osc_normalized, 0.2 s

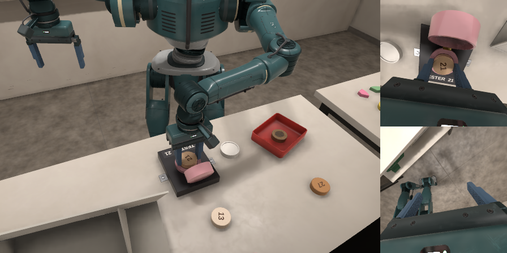R 296 -378 213, 0 0 -100, 0 -100 0, 110. L 527 0 58, 1 0 -100, 39 -92 0, 48. Base. Camera 1014 -24 633, -73 4 -68, 2 100 3

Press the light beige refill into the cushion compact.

[0.000, 0.000, 0.000, 0.000, 0.000, 0.000, -1.00, 0.000, 0.000, -0.022, 0.000, 0.000, 0.000, 0.30, 0.000, 0.000, 0.000]
